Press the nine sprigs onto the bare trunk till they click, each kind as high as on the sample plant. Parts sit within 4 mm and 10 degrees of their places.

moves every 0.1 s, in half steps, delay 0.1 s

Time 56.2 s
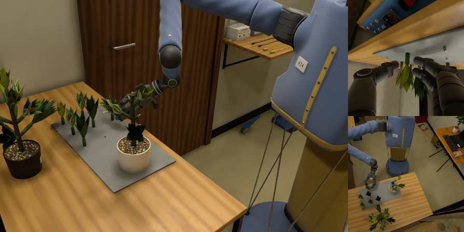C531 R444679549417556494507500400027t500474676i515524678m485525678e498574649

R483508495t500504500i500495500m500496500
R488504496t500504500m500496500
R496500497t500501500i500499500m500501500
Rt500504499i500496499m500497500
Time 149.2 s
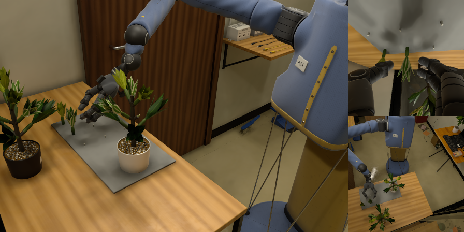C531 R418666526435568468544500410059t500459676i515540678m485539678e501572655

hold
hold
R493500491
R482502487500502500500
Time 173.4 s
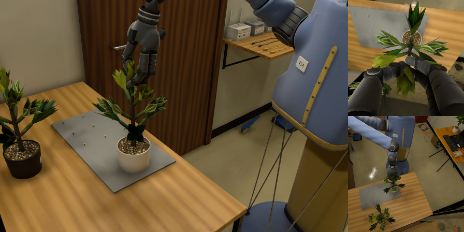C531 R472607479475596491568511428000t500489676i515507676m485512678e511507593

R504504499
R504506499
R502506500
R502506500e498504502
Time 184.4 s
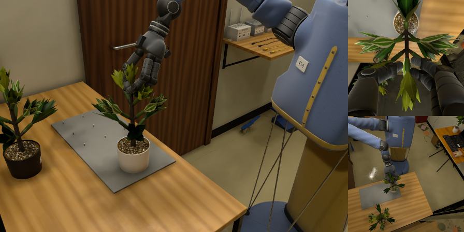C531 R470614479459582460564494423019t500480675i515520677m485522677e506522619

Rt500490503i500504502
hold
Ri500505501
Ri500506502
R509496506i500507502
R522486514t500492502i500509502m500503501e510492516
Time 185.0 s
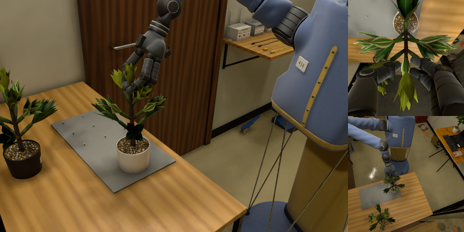C531 R471614480460582460564494423024t500475677i515522679m485520678e506521619

R537472522t500484501i500517500m500512501e518484527
R552458531t500475499i500517499m500519500e525482536
R558448540t500484499i500512499m500517500e529480545
R558440544t500497499i500505499e535476550
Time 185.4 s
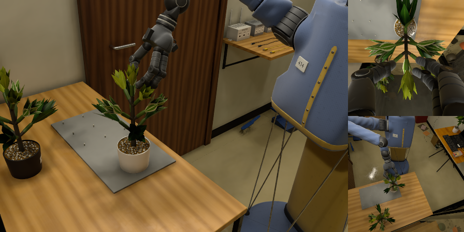C531 R479607486459582460564494423058t500455677i515538679m485534679e512516627

R554436545t500505500
R548438542
R539444537
R534452530
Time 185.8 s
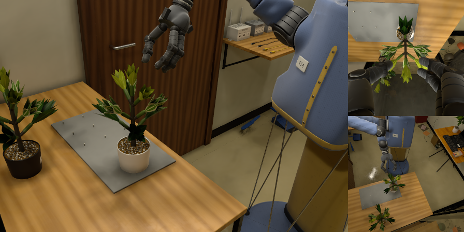C531 R490594496459582460564494423061t500457677i515540678m485540678e520512637

R527464523e524490528
R522474514
R515484506
hold
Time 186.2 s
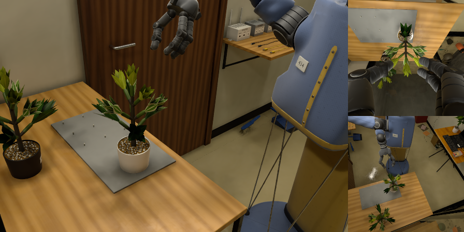C531 R495587501459582460564494423061t500458677i515540678m485540678e524509641

hold
hold
hold
R504496499
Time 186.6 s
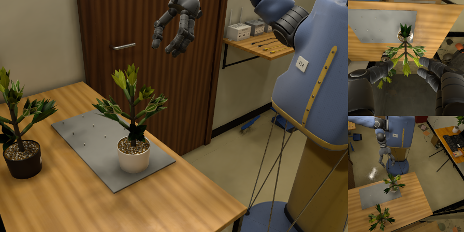C531 R495588501460582460564494423061t500458677i515540678m485540678e524509641

hold
hold
hold
hold
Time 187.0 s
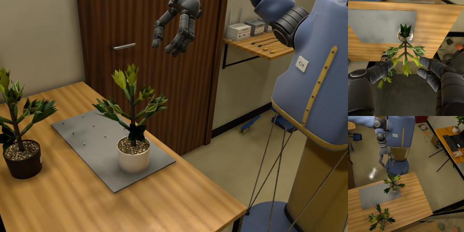C531 R495587501460582460564494423061t500458677i515541678m485540678e524509641

hold
hold
hold
hold
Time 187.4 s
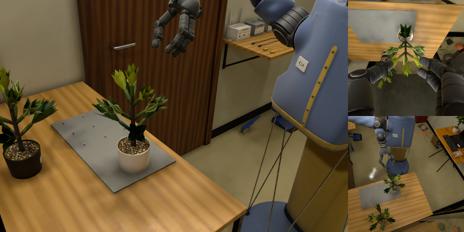C531 R495587501460582460564494423061t500458677i515540678m485540678e524509641

done
